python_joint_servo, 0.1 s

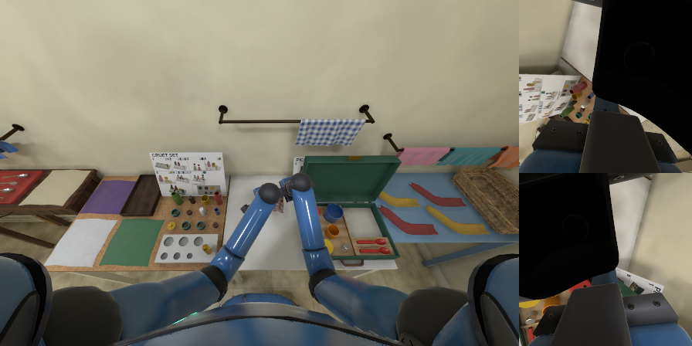R joints -10 10 108 4 -93 -100, 589 -110 279, 38 15 -91, 85 34 41, 2. L joints -35 15 101 -21 -101 -39, 545 1 277, 38 15 -91, -85 -34 -41, 2. Torso joints 841. Base. Head 0 50. Camera 153 0 982, 62 0 -78, 0 -100 0
right.servo_j([-0.181, 0.178, 1.886, 0.077, -1.621, -1.749])
right.gripper.move(0.002)
left.servo_j([-0.619, 0.254, 1.771, -0.372, -1.757, -0.685])
left.gripper.move(0.002)
torso.move(0.841)
base.move(0.000, 0.000, 0.000)
head.move(0.002, 0.874)

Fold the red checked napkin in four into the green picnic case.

right.servo_j([-0.181, 0.179, 1.886, 0.077, -1.622, -1.750])
right.gripper.move(0.000)
left.gripper.move(0.000)
head.move(-0.001, 0.874)
